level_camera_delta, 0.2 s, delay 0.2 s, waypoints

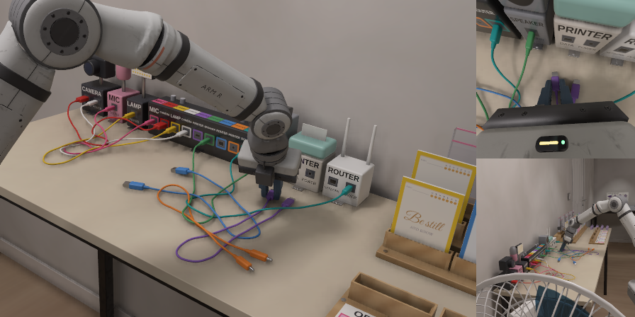R 105 493 943, 14 89 44, 95 -1 -30, 15. Camera 508, 3 41 91, 100 -8 0

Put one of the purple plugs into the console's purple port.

R500490500500500500485
